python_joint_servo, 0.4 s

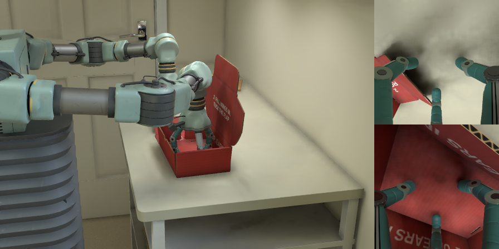R joints 85 11 -90 75 -128 106 118, 553 -18 17, 0 1 -100, -5 100 1, 77, tips 0 -47 146, 41 23 146, -40 23 146. L joints 70 49 -64 87 -133 114 90, 537 305 28, 1 -19 -98, -5 98 -19, 69, tips 0 43 147, 36 -21 147, -37 -21 147. Torso joints 335. Base. Camera 257 -1328 641, 19 91 -37, 98 -21 0
right.servo_j([1.483, 0.193, -1.572, 1.308, -2.232, 1.845, 2.057])
right.gripper.move(0.077)
right.move_thumb(0.000, -0.047, 0.146)
right.move_index(0.041, 0.023, 0.146)
right.move_middle(-0.040, 0.023, 0.146)
left.servo_j([1.214, 0.860, -1.110, 1.520, -2.318, 1.984, 1.572])
left.gripper.move(0.069)
left.move_thumb(0.000, 0.043, 0.147)
left.move_index(0.036, -0.021, 0.147)
left.move_middle(-0.037, -0.021, 0.147)
torso.move(0.335)
base.move(0.000, 0.000, 0.000)

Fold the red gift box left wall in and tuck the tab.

right.servo_j([1.460, 0.190, -1.581, 1.297, -2.241, 1.827, 2.057])
right.gripper.move(0.081)
right.move_thumb(0.000, -0.048, 0.147)
right.move_index(0.040, 0.025, 0.148)
right.move_middle(-0.043, 0.026, 0.148)
left.servo_j([1.154, 0.823, -1.007, 1.506, -2.214, 1.928, 1.594])
left.gripper.move(0.070)
left.move_thumb(0.000, 0.044, 0.147)
left.move_index(0.037, -0.021, 0.147)
base.move(0.000, 0.000, 0.001)
